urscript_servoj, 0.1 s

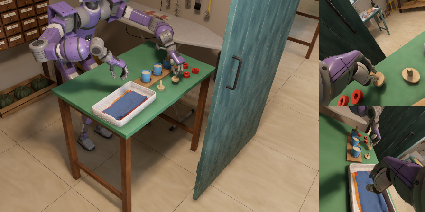R joints 110 63 -71 105 97 -64 -16, 523 -201 952, 0 0 -100, 56 83 0, 21, tips 15 29 124, 21 64 125, 4 65 125, -13 65 122. L joints 99 33 -64 84 44 -74 45, 664 142 882, 0 0 -100, -100 2 0, 6, tips 15 -35 124, 24 -56 125, 6 -56 125, -10 -43 57. Torso joints 360. Base. Camera 1549 -1184 1853, -47 63 -61, 77 63 5
servoj([1.9155, 1.1015, -1.2340, 1.8347, 1.6911, -1.1226, -0.2856]) # right
rq_move(200) # right
set_thumb([0.015, 0.029, 0.124]) # right
set_index([0.021, 0.064, 0.125]) # right
set_middle([0.004, 0.065, 0.125]) # right
set_ring([-0.013, 0.065, 0.122]) # right
servoj([1.7313, 0.5773, -1.1142, 1.4736, 0.7689, -1.2933, 0.7845]) # left
rq_move(239) # left
set_thumb([0.015, -0.035, 0.124]) # left
set_index([0.024, -0.056, 0.125]) # left
set_middle([0.006, -0.056, 0.125]) # left
set_ring([-0.010, -0.043, 0.057]) # left
set_torso([0.360])
set_base([0.000, 0.000, 0.0000])

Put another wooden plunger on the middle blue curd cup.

set_thumb([0.015, 0.028, 0.124]) # right
set_index([0.021, 0.065, 0.125]) # right
servoj([1.7616, 0.5971, -1.0890, 1.5356, 0.7982, -1.3665, 0.7962]) # left
rq_move(255) # left
set_thumb([0.015, -0.043, 0.121]) # left
set_index([0.023, -0.053, 0.125]) # left
set_middle([0.006, -0.053, 0.124]) # left
set_ring([-0.010, -0.043, 0.056]) # left
set_base([0.000, 0.000, 0.0003])
